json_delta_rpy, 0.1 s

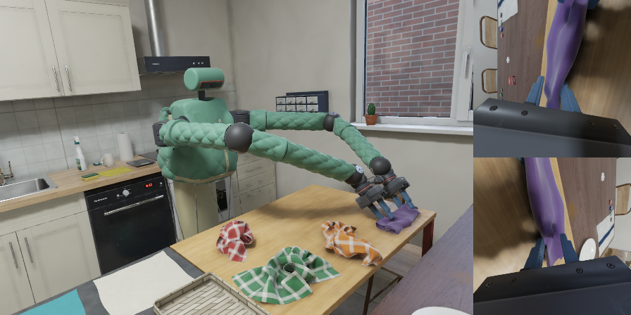R 991 210 163, 67 5 -74, 74 -4 67, 32. L 1012 346 163, 68 -25 -69, -69 8 -72, 32. Base. Camera 1498 -898 707, -77 60 -23, 63 78 -8

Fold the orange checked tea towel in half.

{"right": {"position": {"x": -0.6, "y": 0.0, "z": 0.3}}}
